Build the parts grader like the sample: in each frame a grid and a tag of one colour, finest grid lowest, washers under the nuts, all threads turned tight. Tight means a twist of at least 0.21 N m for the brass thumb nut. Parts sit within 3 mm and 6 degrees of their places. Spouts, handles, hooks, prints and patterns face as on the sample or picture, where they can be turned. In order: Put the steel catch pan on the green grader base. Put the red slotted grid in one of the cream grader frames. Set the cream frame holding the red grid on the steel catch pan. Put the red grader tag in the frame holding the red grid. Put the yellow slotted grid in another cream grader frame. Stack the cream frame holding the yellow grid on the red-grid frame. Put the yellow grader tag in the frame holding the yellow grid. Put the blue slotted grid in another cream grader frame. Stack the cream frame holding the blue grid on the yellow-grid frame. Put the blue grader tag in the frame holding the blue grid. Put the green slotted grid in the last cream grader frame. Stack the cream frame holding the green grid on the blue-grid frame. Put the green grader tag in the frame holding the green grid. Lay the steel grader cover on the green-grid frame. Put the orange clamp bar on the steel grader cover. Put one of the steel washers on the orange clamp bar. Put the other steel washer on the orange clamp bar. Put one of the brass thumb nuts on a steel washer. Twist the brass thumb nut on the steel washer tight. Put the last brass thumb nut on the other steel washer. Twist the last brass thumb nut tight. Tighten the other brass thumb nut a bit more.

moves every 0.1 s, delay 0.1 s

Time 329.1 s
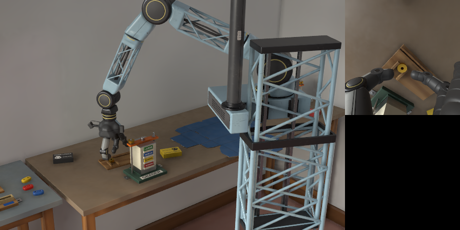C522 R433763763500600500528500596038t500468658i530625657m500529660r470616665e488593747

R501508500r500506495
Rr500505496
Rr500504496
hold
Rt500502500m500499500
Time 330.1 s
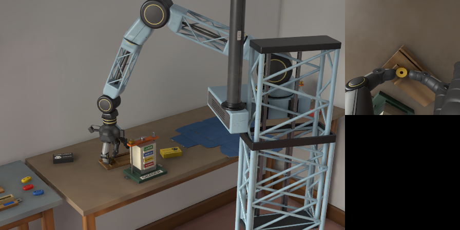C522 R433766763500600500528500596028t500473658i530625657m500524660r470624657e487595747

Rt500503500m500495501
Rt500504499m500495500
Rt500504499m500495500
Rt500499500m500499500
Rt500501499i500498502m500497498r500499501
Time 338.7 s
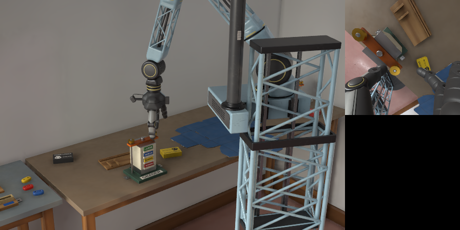C522 R482725757500600500511500599077t500448677i530622659m500548678r470625657e522547743

hold
hold
R494500508
R488500515
R488500520
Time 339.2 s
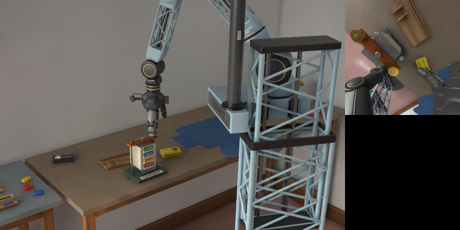C522 R480725760500600500511500599079t500447676i530622659m500549678r470625657e521548745

R492500522500501501500t500503500
R500500522
R508500522t500506500
R517500518t500507500
R522500511
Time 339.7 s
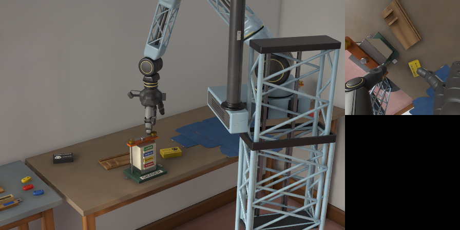C522 R479725770499600500513500599077t500448676i530622659m500549678r470625657e522549752

R526500499t500504499
R522500490t500501499
R513500482t500499500
R506500479t500497500
R498500478
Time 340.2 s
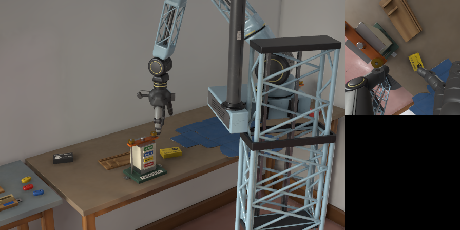C522 R489725765499600500512500599071t500454675i530622659m500549678r470625657e525546750

R491500480t500494501
R484500485t500493501
R478500492500500500500t500493501
R478500501t500496500
R481500509
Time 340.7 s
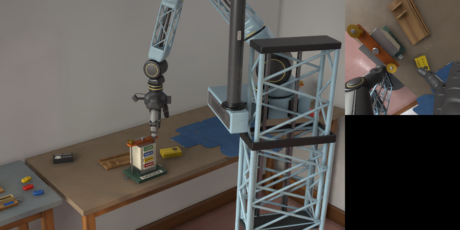C522 R482725759500600500511500599079t500446676i530622659m500549678r470625657e522548745

R487500515t500501500
R492500519
R500500522t500505500
R507500522t500506500
R517500518t500508499
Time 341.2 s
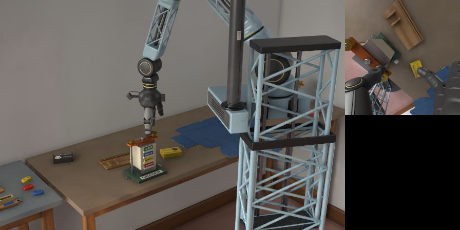C522 R477725767500600500512500599082t500443676i530623659m500549678r470625657e521549748

R524501511t500508499
R527501500
R522500490
R514500483t500499500
R506500479t500497501
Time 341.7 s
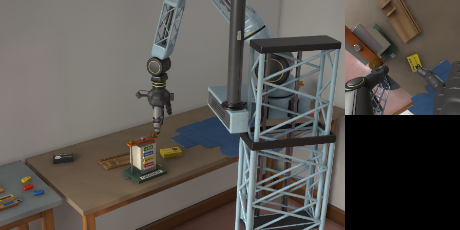C522 R488725767499600500512500599073t500453675i530623659m500549678r470625657e525547751

R498500478t500496501
R491500480t500494501
R484500485t500494501
R479500492t500494500
R478500501
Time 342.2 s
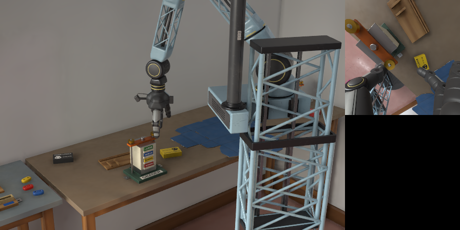C522 R484725759500600500511500599079t500447676i530623659m500549678r470625657e522547745

R481500508
R487500515t500501500
R492500519t500503500
R500500522t500505500
R506500521t500507500
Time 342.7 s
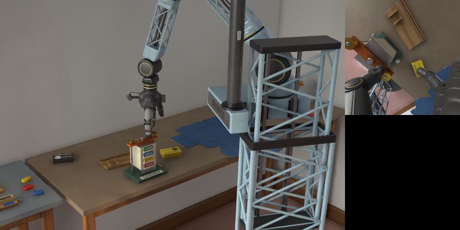C522 R477726766500600500512500599083t500443676i530623659m500549678r470625657e521550748

R508500514t500508500
Rt500508500
hold
hold
hold
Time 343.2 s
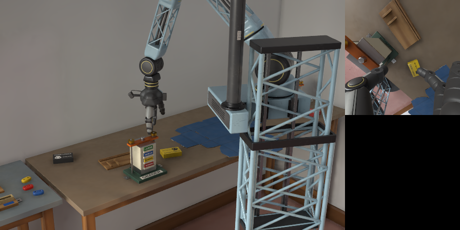C522 R479725769499600500512500599075t500450676i530623659m500549678r470625657e521550751

Rt500502499
R505500501t500501499
R512500504
R520500505t500499500
R523500498t500498500
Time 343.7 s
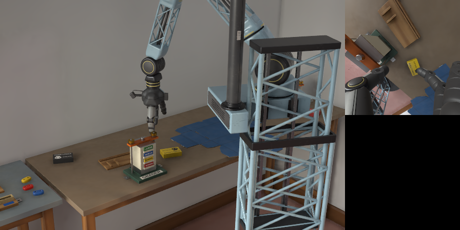C522 R482726770500600500512500599073t500452675i530623659m500549678r470625657e522549751

R519500489t500497501
R512500482
R504500479
R497501478t500495500
R489501481t500494500
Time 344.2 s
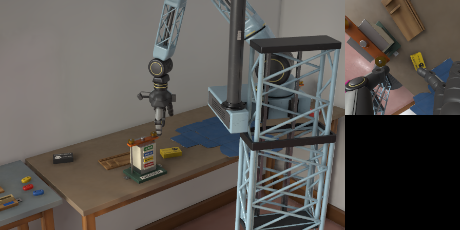C522 R489726764500600500511500599072t500454676i530623659m500549678r470625657e524547749

R483500486t500493500
R478500494
R479500502t500498500
R482500510
R487499516t500501500
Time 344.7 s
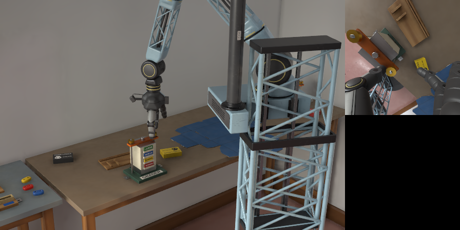C522 R480726760500600500511500599081t500445676i530623659m500549678r470625657e520549745

R493500520t500503500
R501500522t500505500
R509500521t500507500
R519500517t500509500
R524501509t500508500
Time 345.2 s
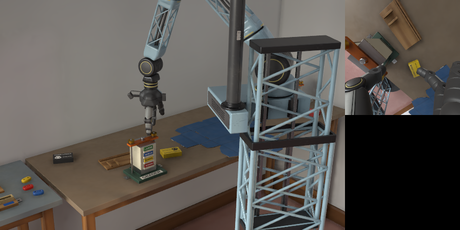C522 R479726769499600500513500599080t500446676i530623659m500549678r470625657e521550750

R527501497t500505500
R521500488
R512500482t500498500
R504500479
R497500479t500495500
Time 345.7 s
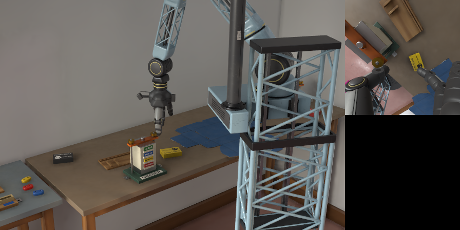C522 R489726766499600500512500599072t500454676i530623659m500549678r470625657e524547751

R489500481
R483500487t500493500e494503490
R478500494e493505494
R478500503t500497500e493505500
R481500509e494505504
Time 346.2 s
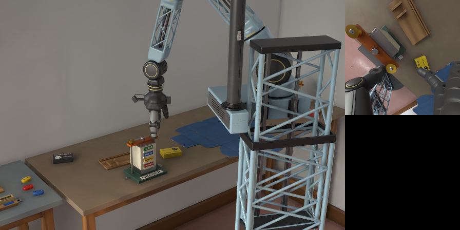C522 R482726759500600500511500599080t500446676i530623659m500549678r470625657e521548744

R487500516t500501501e497505509
R494500520t500503501e500504512
R502500522t500505500e503502515
R509500521t500507500e505500515
R519500517t500509500e507497514
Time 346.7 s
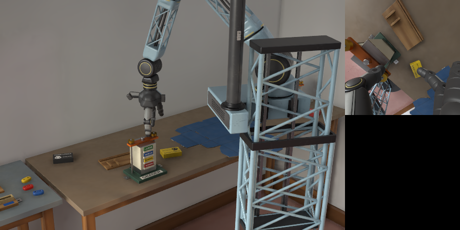C522 R478726767499600500512500599083t500443676i530623659m500549678r470625657e521550749

R525500510t500507500e509495510
R531501500t500505500e510494505
R524500494e508494500
R513500495t500499500e504496499
R504500498t500498500e501498499
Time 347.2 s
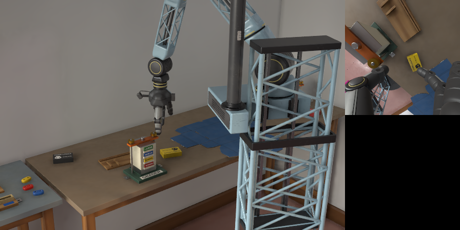C522 R489726769499600500512500599074t500452676i530623659m500549678r470625657e525547753

Rt500497500e499500499
hold
hold
R500499489
R498499479
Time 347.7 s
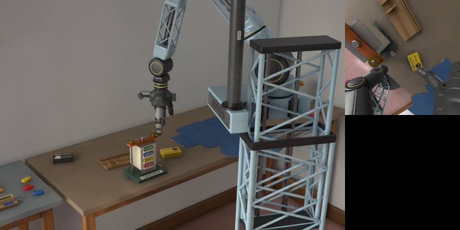C522 R489726768500600500511500599076t500450676i530623659m500549678r470625657e525547752

R494499476501500500500
R490499481
R484500486
R479500492t500498500
R478500500500501500500
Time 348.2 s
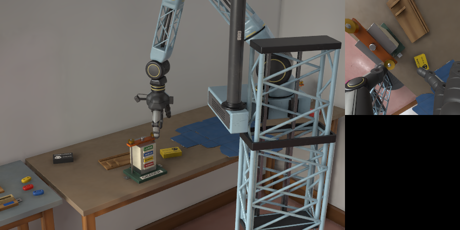C522 R484726759500600501511499599078t500448676i530623659m500549678r470625657e521548743

R480500506
R485499506t500502499
R490500501
R496500497
Rt500501500
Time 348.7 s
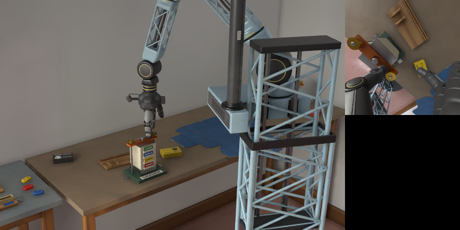C522 R478726760500600501512499599077t500449675i530623659m500549678r470625657e519549743

hold
R500500501
hold
hold
R500490500t500503498i500502498m500497498
R500480500500498500500t500507493m500493493
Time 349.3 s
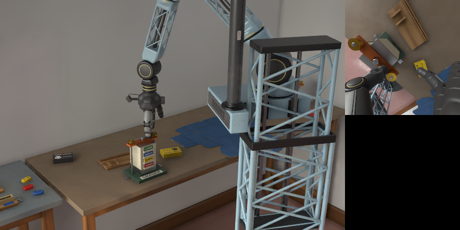C522 R477726760500600501512499599076t500450675i530623659m500549678r470625657e519550743

R501474498500493500500t500510488m500490488
R502476497500486500500t500511485i500502498m500490485
R503482496500477500500t500510488m500491489
R503489495500469500500t500507493m500491494e515492513
R504494494500462500500t500504497m500497498
